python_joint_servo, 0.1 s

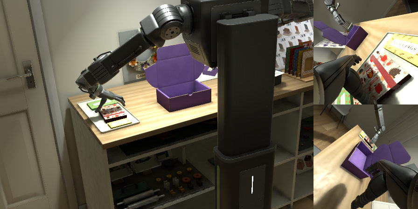R joints 66 69 -91 109 98 -37 -56, 449 -227 1002, 17 -3 -98, 16 99 0, 81, tips 13 -8 104, 18 86 105, 4 87 105, -11 87 102, -23 86 87. L joints 33 48 -46 55 106 -67 -110, 489 362 875, 14 -2 -99, -3 100 -2, 81, tips 13 30 91, 17 -108 91, 4 -109 92, -10 -109 90, -25 -104 71. Torso joints 882. Base. Camera -1139 696 1597, 87 -30 -40, -36 -93 -7
right.servo_j([1.148, 1.200, -1.596, 1.904, 1.708, -0.653, -0.981])
right.gripper.move(0.081)
right.move_thumb(0.013, -0.008, 0.104)
right.move_index(0.018, 0.086, 0.105)
right.move_middle(0.004, 0.087, 0.105)
right.move_ring(-0.011, 0.087, 0.102)
right.move_little(-0.023, 0.086, 0.087)
left.servo_j([0.580, 0.846, -0.799, 0.964, 1.845, -1.171, -1.919])
left.gripper.move(0.081)
left.move_thumb(0.013, 0.030, 0.091)
left.move_index(0.017, -0.108, 0.091)
left.move_middle(0.004, -0.109, 0.092)
left.move_ring(-0.010, -0.109, 0.090)
left.move_little(-0.025, -0.104, 0.071)
torso.move(0.882)
base.move(0.000, 0.000, 0.000)

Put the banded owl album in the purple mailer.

right.move_thumb(0.012, -0.008, 0.104)
right.move_index(0.018, 0.087, 0.105)
right.move_ring(-0.010, 0.088, 0.102)
right.move_little(-0.023, 0.087, 0.087)
left.servo_j([0.585, 0.822, -0.784, 0.903, 1.871, -1.199, -1.966])
